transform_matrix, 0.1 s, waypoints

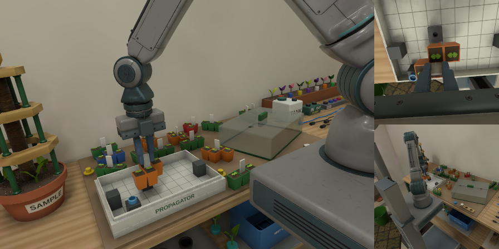R 394 363 924, 1 0 -100, 0 -100 0, 17. Camera -148 527 1206, 83 -45 -34, -50 -86 -7
matrix: 1.000 -0.003 0.010 0.394 -0.003 -1.000 -0.003 0.363 0.010 0.003 -1.000 0.924; gripper: 0.017

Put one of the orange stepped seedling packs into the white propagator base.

matrix: 1.000 -0.006 0.012 0.389 -0.006 -1.000 -0.003 0.362 0.012 0.003 -1.000 0.906; gripper: 0.015
